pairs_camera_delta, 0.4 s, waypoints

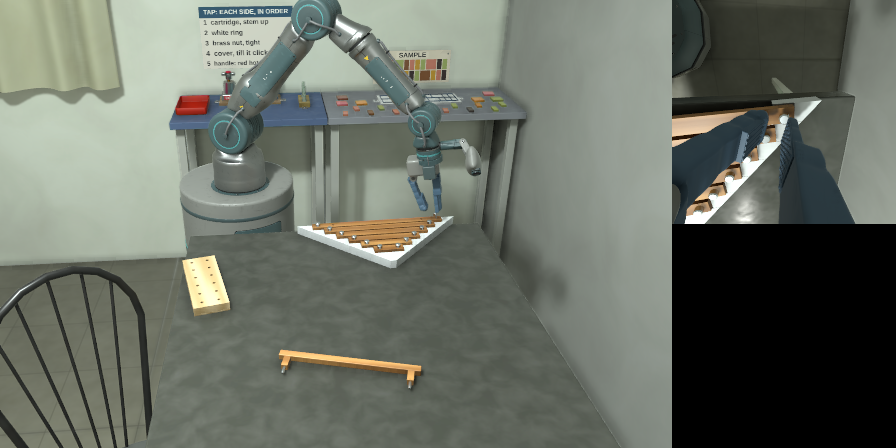R 270 -47 1745, 17 89 43, 96 -6 -26, 19. Base. Camera 1584, 0 -89 -46

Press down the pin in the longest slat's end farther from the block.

position x=-1 y=+14 z=+8 rotation rx=+0.0 ry=-0.1 rz=+0.2 | base forward=+0 left=+0 turn_left=+0.0
